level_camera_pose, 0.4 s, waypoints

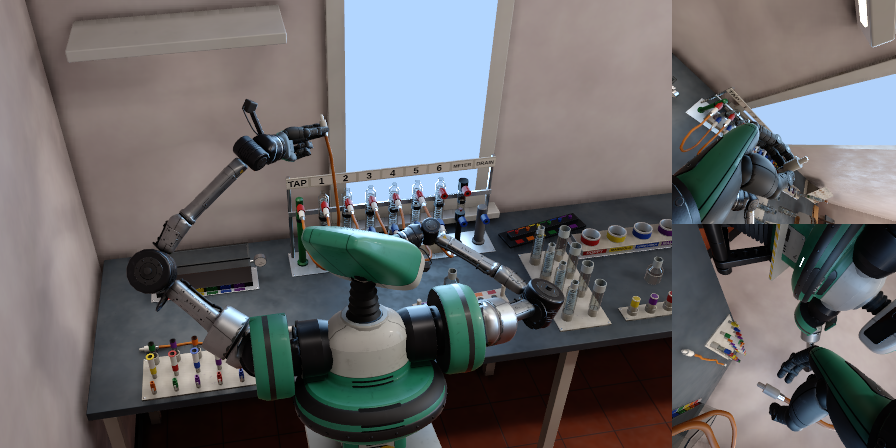R 16 1277 1466, -95 21 24, -26 -5 -97, 36, tips 15 21 124, 24 73 125, 7 72 125, -10 40 66, -22 39 59. L -50 920 1532, 93 -3 35, 28 -56 -78, 9, tips 13 -34 124, 24 -58 126, 6 -58 125, -10 -42 56, -22 -41 51. Base. Camera 1520, -1 62 79, 100 2 0
R504819616405521524474495403036t500500500i500500500m500500500r500500500l500500500 L488730633593497535528444422009t500500500i500500500m500500500r500500500l500500500 B500500500

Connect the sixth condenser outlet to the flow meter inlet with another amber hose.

R500820617405521524474495404036r500501500 L488730633594496535527444422000t504479492i498511496m500509495r500501501
